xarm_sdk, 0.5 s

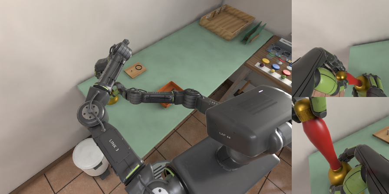R 645 139 61, 40 69 -60, 87 -49 1, 54, tips 15 10 124, 24 77 125, 6 82 126, -10 42 56, -22 42 51. L 643 133 212, 1 0 -100, -71 -70 -1, 18, tips 15 -31 124, 21 -63 126, 4 -65 125, -13 -58 122, -27 -61 109. Base. Camera 56 287 855, 47 -34 -82, -51 -86 7
right.set_servo_cartesian([644.6, 138.7, 61.2, 179.0, -52.8, 61.4])
right.set_gripper_position(480)
right.move_thumb(14.8, 10.2, 124.1)
right.move_index(24.0, 76.8, 125.2)
right.move_middle(6.4, 82.1, 125.6)
right.move_ring(-9.7, 42.4, 55.8)
right.move_little(-22.0, 41.9, 51.0)
left.set_servo_cartesian([643.2, 133.2, 212.1, -179.5, -0.7, -45.3])
left.set_gripper_position(161)
left.move_thumb(15.5, -30.6, 124.3)
left.move_index(21.3, -62.8, 125.7)
left.move_middle(4.0, -64.8, 125.2)
left.move_ring(-12.5, -58.3, 121.8)
left.move_little(-27.3, -60.6, 109.4)
base.move(0.0, 0.0, 0.0)

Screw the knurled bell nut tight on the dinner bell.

right.set_servo_cartesian([644.5, 139.1, 60.7, 179.1, -52.8, 61.3])
right.set_gripper_position(350)
right.move_thumb(15.4, 30.5, 121.3)
right.move_index(22.5, 67.8, 124.3)
right.move_middle(6.3, 72.2, 123.7)
right.move_ring(-9.9, 41.9, 56.0)
right.move_little(-21.7, 41.9, 50.9)
left.set_servo_cartesian([639.5, 136.0, 211.7, -179.7, -0.1, -103.0])
left.set_gripper_position(9)
left.move_thumb(15.7, -47.2, 119.2)
left.move_index(20.8, -53.9, 122.4)
left.move_middle(4.7, -59.7, 123.1)
left.move_ring(-12.5, -57.5, 121.1)
left.move_little(-27.2, -60.4, 109.4)
